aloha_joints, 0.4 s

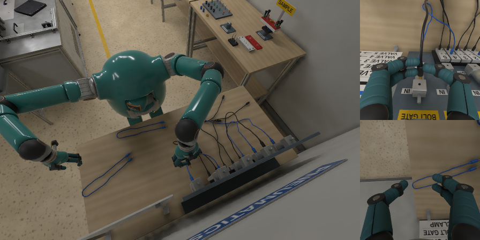R joints -16 105 45 116 108 -94 -58, 345 -421 176, 1 0 -100, 0 100 0, 50, tips 0 -34 146, 12 33 147, -12 33 147. L joints 134 46 -93 70 114 -90 -41, 571 82 295, 16 0 -99, 2 100 0, 6, tips 0 13 129, 12 -8 130, -12 -11 131. Torso joints 447. Base. Camera 708 -23 974, -42 20 -88, 40 92 2
[2.341, 0.803, -1.618, 1.218, 1.990, -1.569, -0.707, 0.04, 0.000, 0.013, 0.129, 0.012, -0.008, 0.130, -0.012, -0.011, 0.131, -0.282, 1.828, 0.789, 2.021, 1.879, -1.640, -1.019, 0.39, 0.000, -0.034, 0.146, 0.012, 0.033, 0.147, -0.012, 0.033, 0.147, 0.447, 0.000, 0.000, 0.000]

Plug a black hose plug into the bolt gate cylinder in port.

[2.301, 0.722, -1.637, 1.048, 1.965, -1.556, -0.796, 0.00, 0.000, -0.001, 0.120, 0.012, 0.002, 0.124, -0.012, 0.002, 0.123, -0.279, 1.824, 0.794, 2.022, 1.880, -1.645, -1.017, 0.40, 0.000, -0.034, 0.146, 0.012, 0.033, 0.147, -0.012, 0.033, 0.147, 0.447, 0.000, 0.000, 0.000]
